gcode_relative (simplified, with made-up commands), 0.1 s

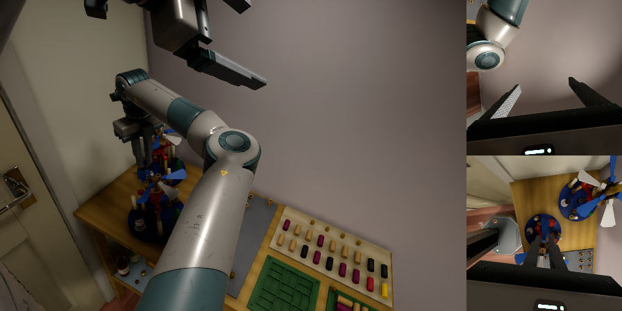R 510 274 1066, 2 3 -100, 100 -7 2, 22. L 518 -38 1504, 87 -20 -44, 46 65 61, 128. Base. Camera 163 -259 1610, 66 40 -63, 60 -79 12

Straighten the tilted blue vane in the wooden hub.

G4 P0
